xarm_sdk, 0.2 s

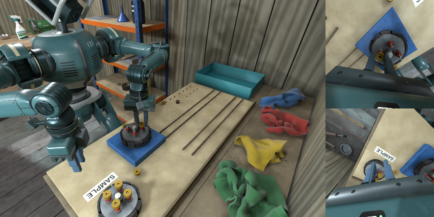R 521 -266 162, -1 -1 -100, -71 71 0, 22. L 490 7 122, 0 -2 -100, -81 -59 1, 23. Base. Camera 917 -359 567, -54 63 -56, 76 65 -1
right.set_servo_cartesian([521.0, -265.5, 162.5, -180.0, -0.4, -135.2])
right.set_gripper_position(170)
left.set_servo_cartesian([489.5, 6.6, 122.1, 179.6, -0.9, -53.9])
left.set_gripper_position(174)
base.move(0.0, 0.0, 0.0)

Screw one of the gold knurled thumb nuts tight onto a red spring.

right.set_servo_cartesian([520.7, -265.5, 162.6, -180.0, -0.4, -135.2])
left.set_servo_cartesian([489.4, 6.6, 123.7, 179.2, -0.5, -24.1])
left.set_gripper_position(279)
base.move(0.1, 0.1, 0.0)
